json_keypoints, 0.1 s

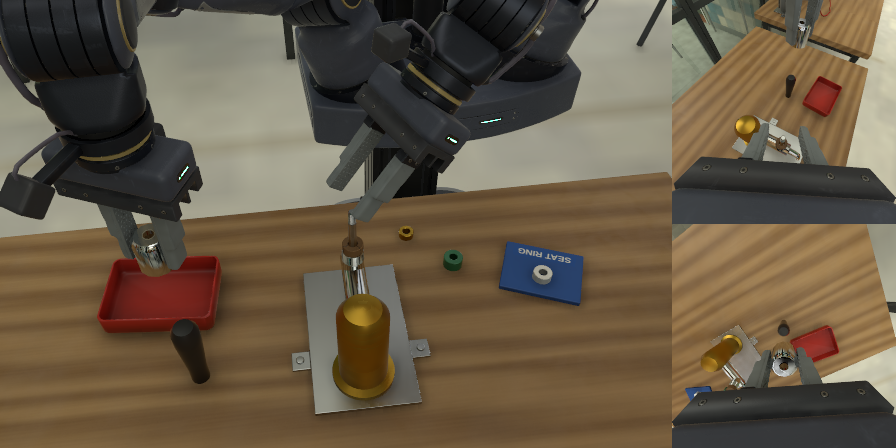R 570 -426 227, 0 0 -100, -46 -89 0, 35. L 519 -232 212, 23 -64 -73, -94 -34 0, 42. Camera 973 -305 658, -68 8 -73, 16 99 -4
{"right": {"points": [569.4, -425.9, 347.3, 582.5, -401.7, 227.3, 557.2, -450.5, 227.3]}, "left": {"points": [491.6, -154.6, 299.5, 489.8, -242.2, 211.8, 548.3, -221.4, 211.8]}}

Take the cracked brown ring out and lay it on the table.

{"right": {"points": [569.4, -425.9, 347.5, 580.1, -406.1, 227.5, 559.5, -446.0, 227.5]}, "left": {"points": [492.1, -155.0, 278.8, 492.0, -241.8, 191.0, 546.7, -222.3, 190.9]}}
